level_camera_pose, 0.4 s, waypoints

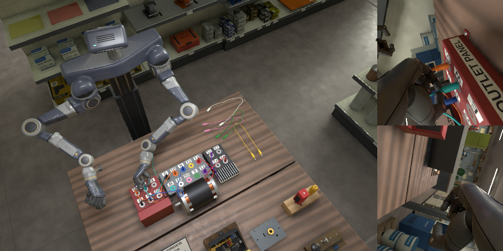R -551 1386 422, -38 53 -76, 89 0 -45, 15, tips 17 26 106, 17 68 108, 6 44 74, -10 41 66, -21 40 59. L -320 1502 560, 40 49 -77, 88 1 47, 0, tips 16 -39 104, 19 -54 108, 7 -44 63, -10 -41 57, -22 -41 51. Base. Camera 1587, -5 84 54, 100 5 0
R362846356462553424589500455015t500500500i500500500m500500500r500500500l500500500 L420876390540549423588501547000t500500500i500500500m500500500r500500500l500500500 B500500500

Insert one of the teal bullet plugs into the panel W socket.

R363847355462553424589500455011t500502499i500498499m500500501 L420876390540550423588500547000t505482488i505520486r500499499
